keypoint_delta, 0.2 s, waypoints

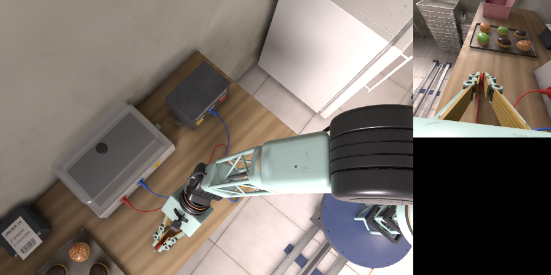R -154 1056 -74, -47 72 -51, -74 0 68, 12. Camera 1085, 0 97 26, 100 0 0

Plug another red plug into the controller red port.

R501497500490500509508500493
